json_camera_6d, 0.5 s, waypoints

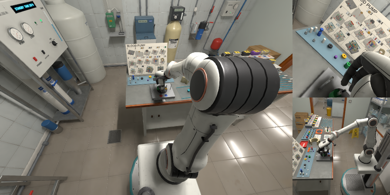R 110 -98 849, 1 62 79, -27 -75 60, 17, tips 24 40 154, 25 94 156, 9 62 104, -13 56 90, -30 56 83. Base. Camera 671, 0 -64 -77
{"arm": {"position": [0.110, -0.098, 0.849], "rotation": [-0.963, 0.219, -0.155, -0.268, -0.755, 0.599], "gripper": 0.017, "thumb": [0.024, 0.040, 0.154], "index": [0.025, 0.094, 0.156], "middle": [0.009, 0.062, 0.104], "ring": [-0.013, 0.056, 0.090], "little": [-0.030, 0.056, 0.083]}, "base": [0.000, 0.000, 0.000]}

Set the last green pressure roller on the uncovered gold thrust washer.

{"arm": {"position": [0.102, -0.179, 0.900], "rotation": [-0.919, 0.313, -0.242, -0.395, -0.713, 0.579], "gripper": 0.017, "thumb": [0.024, 0.039, 0.154], "index": [0.025, 0.093, 0.156], "middle": [0.009, 0.062, 0.105], "ring": [-0.014, 0.057, 0.094], "little": [-0.029, 0.056, 0.084]}, "base": [0.000, 0.000, 0.000]}
